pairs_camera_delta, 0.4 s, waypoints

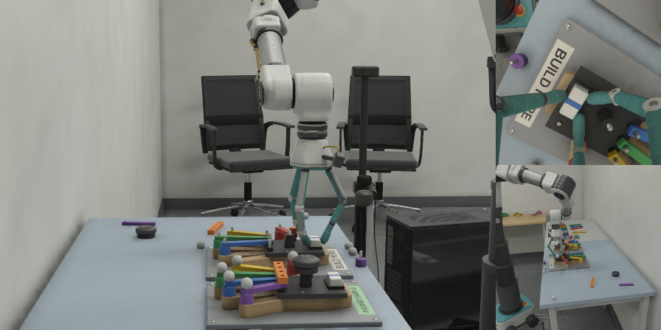R 125 147 1586, 0 99 16, -100 1 -7, 27, tips 0 -24 199, 15 10 198, -15 9 198. Base. Camera 458, 0 -99 -16

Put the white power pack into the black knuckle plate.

position x=+0 y=+0 z=+0 grip=+19 thumb thumb_x=+0 thumb_y=-3 thumb_z=+1 index index_x=+12 index_y=+5 index_z=+2 middle middle_x=-10 middle_y=+5 middle_z=+2 | base forward=+0 left=+0 turn_left=+0.0
